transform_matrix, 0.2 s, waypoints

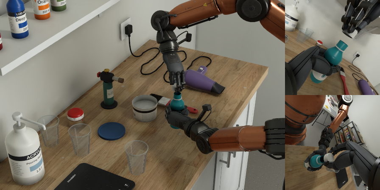R 466 -388 250, 0 -1 -100, 1 100 -1, 26, tips 12 19 105, 20 57 105, 5 58 106, -9 35 53. L 455 -412 153, -34 -94 -6, -94 34 0, 19, tips 12 -21 104, 17 -56 104, 3 -51 105, -11 -56 102. Camera 918 877 1085, -21 -81 -54, -96 27 -2
right matrix: -1.000 0.010 -0.003 0.466 0.010 1.000 -0.010 -0.388 0.003 -0.010 -1.000 0.250; gripper: 0.026; thumb: 0.012 0.019 0.105; index: 0.020 0.057 0.105; middle: 0.005 0.058 0.106; ring: -0.009 0.035 0.053
left matrix: -0.021 -0.939 -0.342 0.455 -0.058 0.343 -0.938 -0.412 0.998 0.000 -0.061 0.153; gripper: 0.019; thumb: 0.012 -0.021 0.104; index: 0.017 -0.056 0.104; middle: 0.003 -0.051 0.105; ring: -0.011 -0.056 0.102

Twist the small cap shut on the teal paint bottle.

right matrix: -1.000 0.012 -0.003 0.464 0.012 1.000 -0.010 -0.390 0.002 -0.010 -1.000 0.245; gripper: 0.010; thumb: 0.014 0.029 0.103; index: 0.019 0.051 0.104; middle: 0.005 0.053 0.104; ring: -0.009 0.035 0.051
left matrix: -0.022 -0.939 -0.342 0.455 -0.059 0.343 -0.938 -0.412 0.998 0.000 -0.063 0.153; gripper: 0.004; thumb: 0.015 -0.032 0.101; index: 0.017 -0.050 0.103; middle: 0.004 -0.046 0.103; ring: -0.010 -0.055 0.102
